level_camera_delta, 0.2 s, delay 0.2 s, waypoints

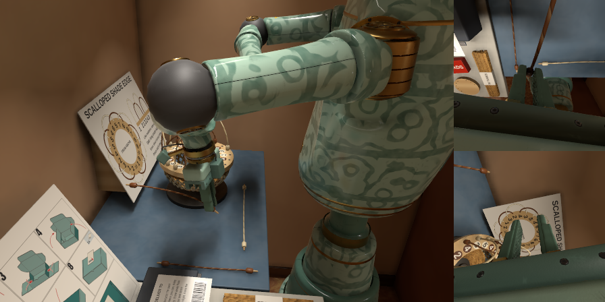R -110 315 828, -89 46 -3, -46 -89 2, 24. L -25 488 682, 17 98 -4, 30 -2 95, 11. Base. Camera 651, 1 46 89, 100 -3 0

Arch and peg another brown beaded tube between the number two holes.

R500500500500500500500 L488459502500516503489 B500500499
